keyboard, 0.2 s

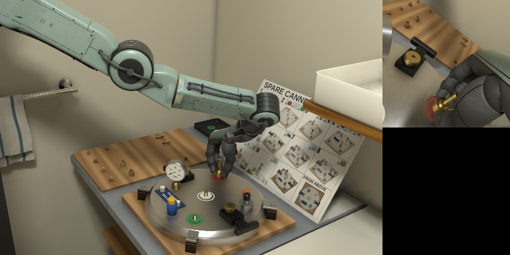R 100 614 1074, -4 100 1, -54 -3 84, 16, tips 19 38 148, 31 75 150, 8 71 149, -13 51 67. Base. Camera 696, 1 41 91, 100 -3 0

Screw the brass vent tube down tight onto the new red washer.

> e1 x15 index 0 -2 -1
